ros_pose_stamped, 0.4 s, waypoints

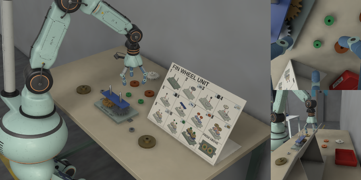R 408 -131 988, 1 0 -100, 100 0 1, 91, tips 0 -54 146, 46 27 147, -47 27 146. Base. Camera -530 -1317 1883, 53 66 -54, 78 -62 1
pose: {position: {x: 0.4079, y: -0.1310, z: 0.9879}, orientation: {x: 0.706, y: 0.709, z: 0.003, w: 0.002}}
gripper: {position: 0.0912}
thumb: {thumb_x: 0.0000, thumb_y: -0.0537, thumb_z: 0.1463}
index: {index_x: 0.0465, index_y: 0.0266, index_z: 0.1466}
middle: {middle_x: -0.0465, middle_y: 0.0266, middle_z: 0.1465}
base: {forward: 0.0000, left: 0.0000, turn_left: 0.000}

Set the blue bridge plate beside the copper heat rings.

pose: {position: {x: 0.3184, y: -0.1337, z: 1.0082}, orientation: {x: 0.706, y: 0.708, z: -0.001, w: -0.002}}
gripper: {position: 0.0917}
thumb: {thumb_x: 0.0000, thumb_y: -0.0539, thumb_z: 0.1463}
index: {index_x: 0.0473, index_y: 0.0272, index_z: 0.1465}
middle: {middle_x: -0.0472, middle_y: 0.0272, middle_z: 0.1463}
base: {forward: 0.0000, left: 0.0002, turn_left: 0.000}
